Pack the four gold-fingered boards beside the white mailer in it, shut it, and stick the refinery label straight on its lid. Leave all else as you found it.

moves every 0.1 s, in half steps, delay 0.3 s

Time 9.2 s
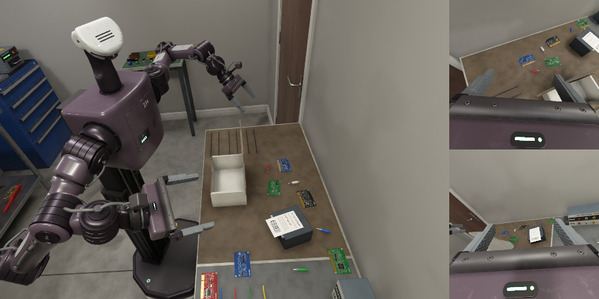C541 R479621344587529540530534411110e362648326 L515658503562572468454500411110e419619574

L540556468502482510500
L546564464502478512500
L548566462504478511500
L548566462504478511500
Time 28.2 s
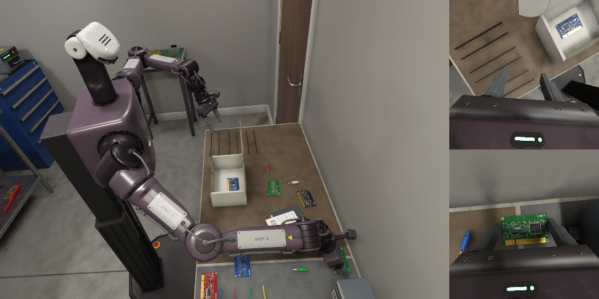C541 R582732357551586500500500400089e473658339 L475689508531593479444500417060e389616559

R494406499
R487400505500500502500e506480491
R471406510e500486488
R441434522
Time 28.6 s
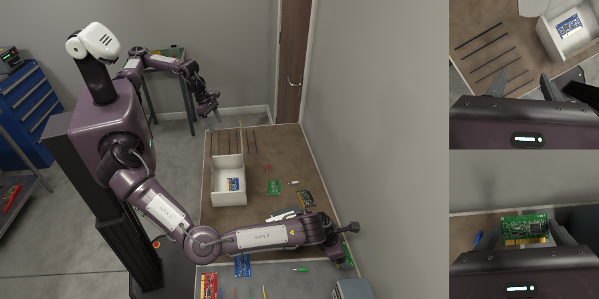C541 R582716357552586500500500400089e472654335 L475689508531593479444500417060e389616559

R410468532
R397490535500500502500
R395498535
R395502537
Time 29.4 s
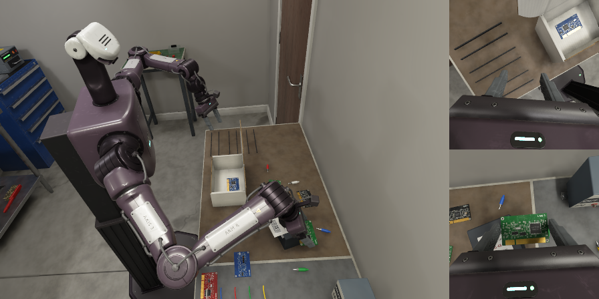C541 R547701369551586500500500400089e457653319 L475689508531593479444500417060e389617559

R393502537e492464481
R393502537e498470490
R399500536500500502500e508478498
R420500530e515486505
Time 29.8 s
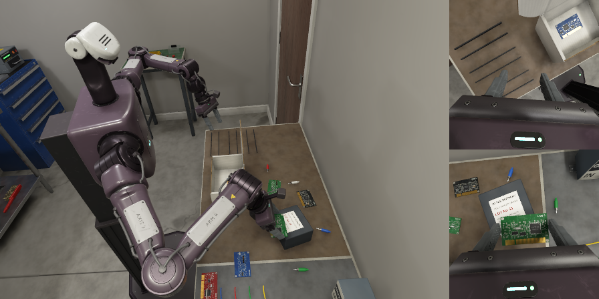C541 R525701377550587500501500400089e454642312 L475689508531593479444500417060e389617559

R443502523e518496511
R453502521e523496512
R454500523500500502500e533484514
R458500525e545468520
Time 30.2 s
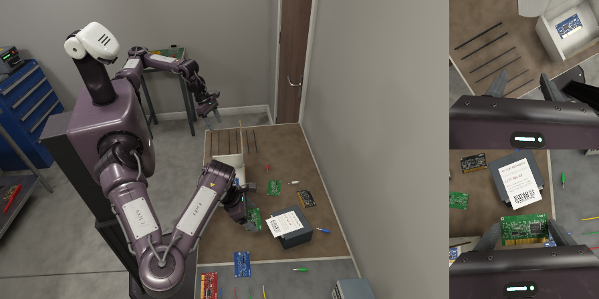C541 R507701384549587500501500400089e456639312 L475689508531593479444500417060e389616559

R467500527e552458526 L498500500500502500500
R475500527500500502500e555454530 L498500500
R477500527e556452538
R476500525e556456544
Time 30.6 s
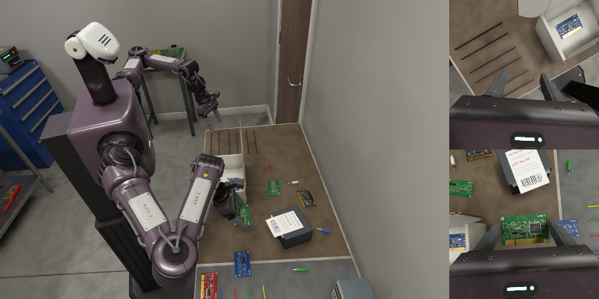C541 R499702390549587501501500400089e465632317 L475689508531593479444500417060e389616559

R474498525e555454552
R478498541e569450580
R483500569e579444623
R489500590e572438649 Le504492501
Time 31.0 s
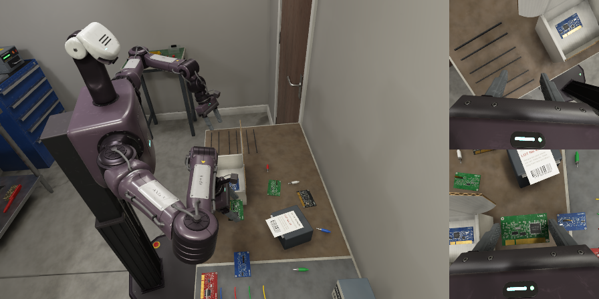C541 R494702396548588501501500400089e476622327 L475689508531593479444500417060e389617559

R496500603498500502500e551434657
R501500608e527438650
R501498608e505444642
R500498606e489442629
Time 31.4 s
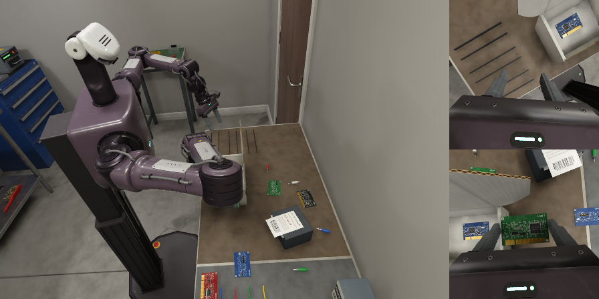C541 R492702414548588500501500400089e491608358 L475689508531593479444500417060e389616559

R500500604502498502500e478456616
R500500596e481486589
R503498575e487506560
R501500549 L499498496
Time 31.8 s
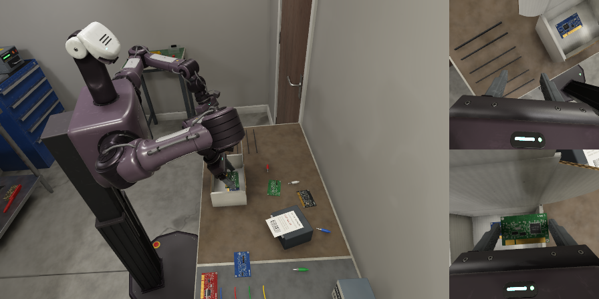C541 R493702438547588500501499400089e489597387 L475689508531593478444500417060e389616559

R500498520
hold
hold
hold
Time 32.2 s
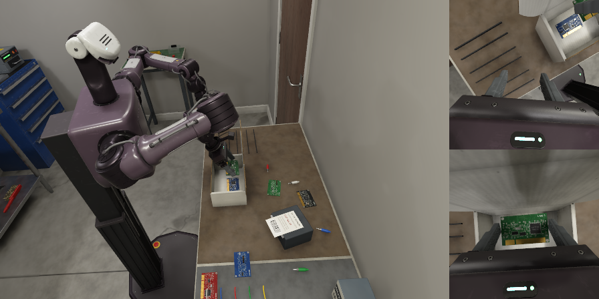C541 R493702450547588500501500400089e487598397 L475689508531593478444500417060e389616559

hold
hold
R499500496
R501500494
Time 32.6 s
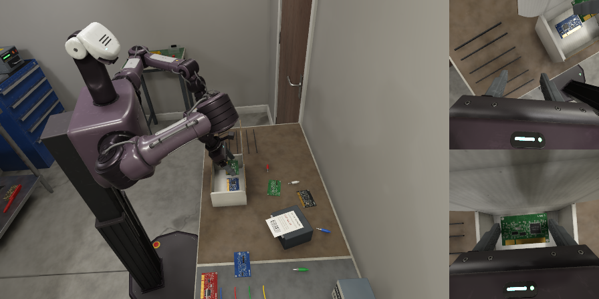C541 R493702450547588501502500400089e487598397 L475689508531593479444500417060e389616559

hold
hold
hold
R498522500500502500500
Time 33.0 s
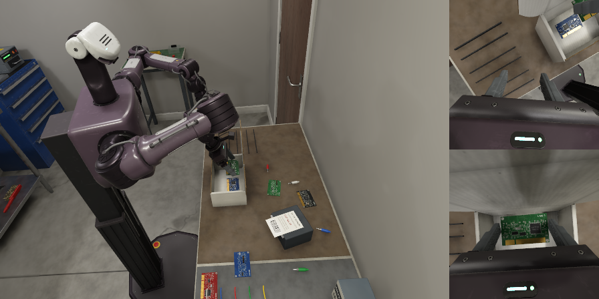C541 R494702450547588501502500400089e488598396 L475689508531593478444500417060e389616559

R498548500
R498568498
R500578498
R500578498
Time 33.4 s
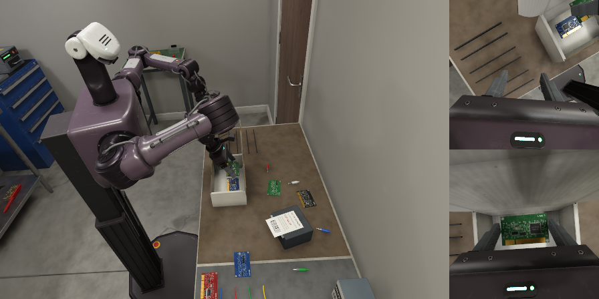C541 R494708450547588500501500400089e488601398 L475689508531593478444500417060e389616559

R497570496e498546523
R497552496
R498534498500500500513
R498518498
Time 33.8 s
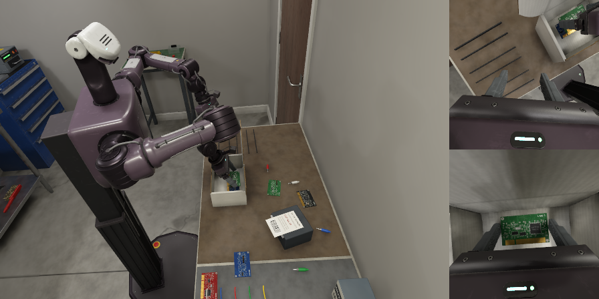C541 R494725450547588500501500400089e488613403 L475689508531593478444500417060e389616559

hold
hold
hold
hold
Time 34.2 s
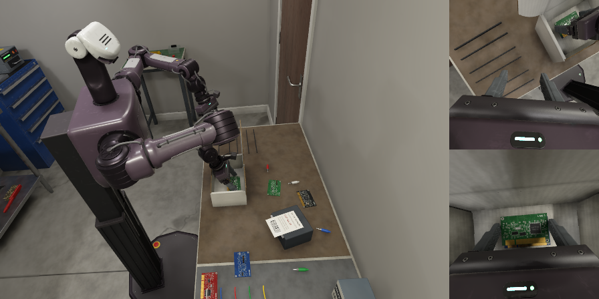C541 R494729450547588500501499400089e488616405 L475689508531593478444500417060e389615559

hold
hold
hold
R497498496
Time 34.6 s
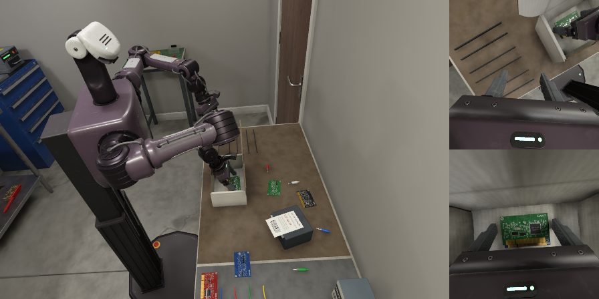C541 R494730450547588500501499400102e488616404 L475689508531593478444500417060e389616559

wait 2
R497468496
R497438496
R500418498
R499408496
R498410480e497436466
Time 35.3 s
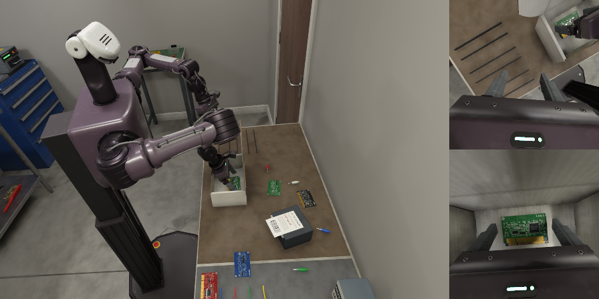C541 R494723450547588500501500400102e488612402 L475689508531593478444500417060e389615559

R496422460
R494452430
R493482403502498500500
R493496393
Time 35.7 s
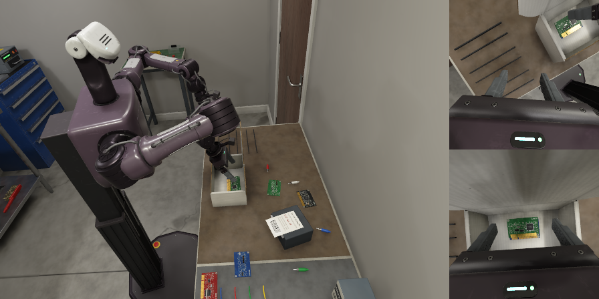C541 R493704446547588500501500400102e488598394 L475689508531593478444500417060e389616559

R493500391500498498503e499486414
R493500393
R492498396500498498500
R491498394e478524358
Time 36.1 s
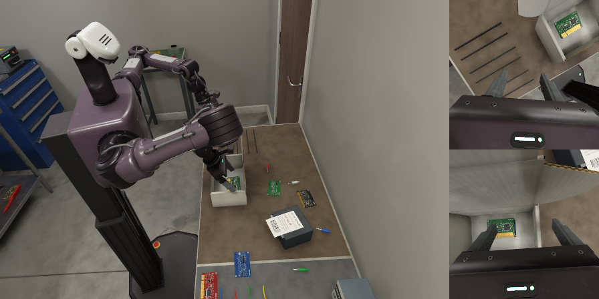C541 R492702424547588501502500400102e490594374 L475689508531593478444500417060e389616559

R496500395500498500500e456534339
R512502398498498500500
R529500407e402530344
R551498427500498498500e394550364
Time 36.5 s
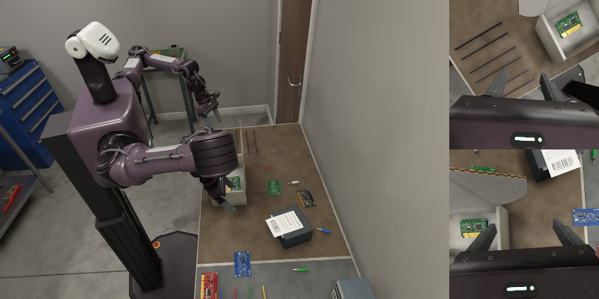C541 R491701401548588502504500400105e484597344 L475689508531593478444500417060e389616559

R575498448500496498503e412566403
R593500465e452554452
R602500482500498500500e489534488
R604498502500498498500e525518515
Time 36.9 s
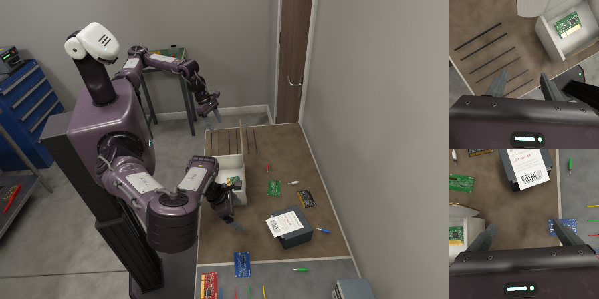C541 R503701385548587503506500400105e463608315 L475689508531593479444500417060e389616559

R599498517500498498500
R591498537500498498500
R585496557502498498500
R573496571502496498500
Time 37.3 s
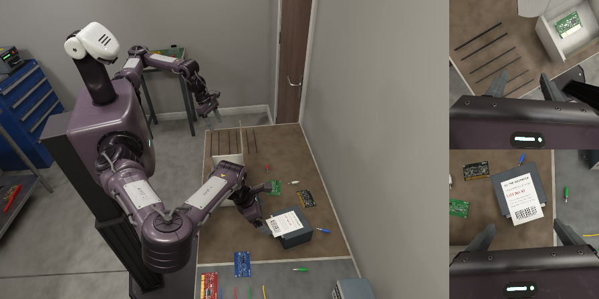C541 R526702384548587503507500400108e466612317 L475689508531593479444500417060e389615559

R564496579
R561496584500498498500e561492594
R561498584
R563500581500498498500
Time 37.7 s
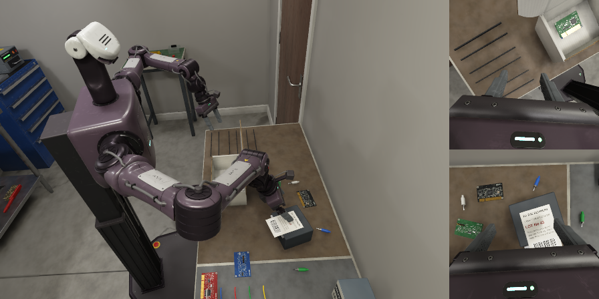C541 R543702399549587505509500400108e480610333 L475689508531593479444500417060e389615559

R561506580
R546532560502498498500
R528566537502496498500
R511574514
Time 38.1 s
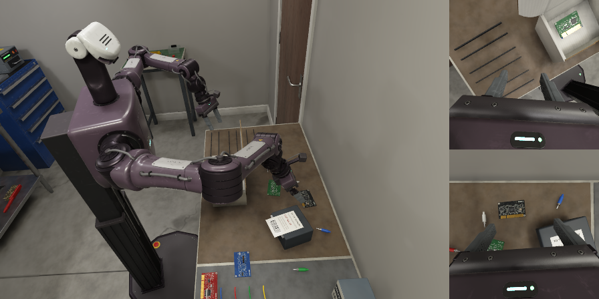C541 R558703417549587505510500401108e491611354 L475689508531593479444500417060e389616559

R502558502
R497532494
R497510494
hold
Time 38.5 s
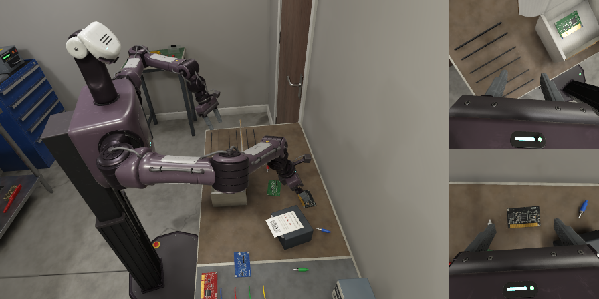C541 R562716423550587506512500401108e493620362 L475689508531593479444500417060e389616559

hold
R510520500e504510522
R521540504
R526546507
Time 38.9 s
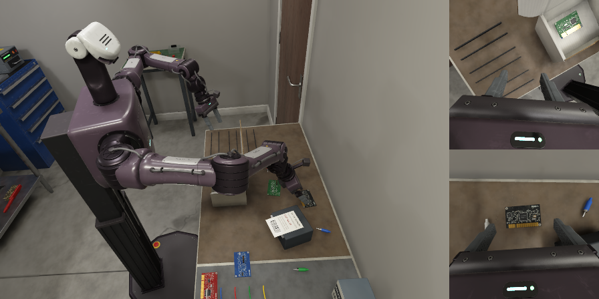C541 R562718423550586506512500401108e493620362 L475689508531593479444500417060e389616559

R527546505500502500500
R523538504
R516528501
R506514499
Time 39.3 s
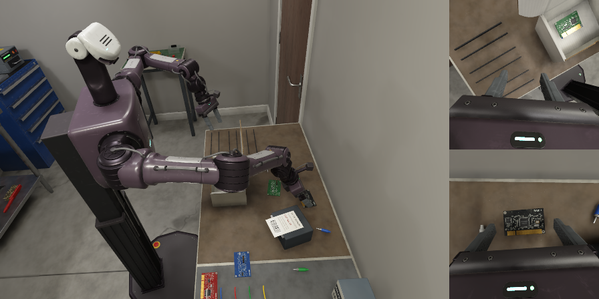C541 R568728425550587506512500401108e494627370 L475689508531593479444500417060e389616559

R500504498
R500502498
R500502498500500500493
hold
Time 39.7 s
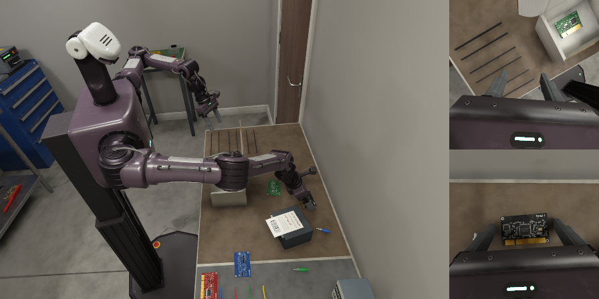C541 R570732425550586506511500401108e493630373 L475689508531593478444500417060e389616559

hold
hold
R500502498500500498493
hold
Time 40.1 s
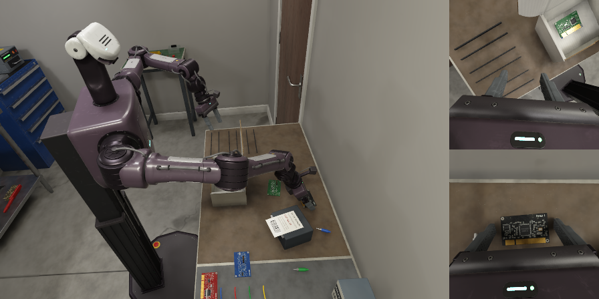C541 R570732425550586506511500401101e493630373 L475689508531593478444500417060e389616559

R499502496500500500493
hold
R499502496500500500493
hold
